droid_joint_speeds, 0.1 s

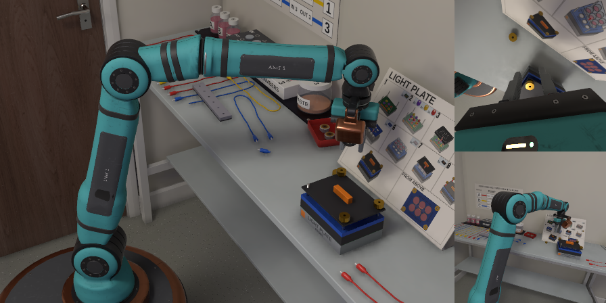R joints 24 9 85 0 86 105, 694 -278 152, 0 0 -100, 78 -62 0, 36. Base. Camera -117 -1504 1110, 30 77 -56, 93 -37 -2

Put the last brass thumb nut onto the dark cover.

[-0.25, -0.04, 0.39, 0.00, -0.35, -1.53, 0.67, 0.000, 0.000, 0.00]
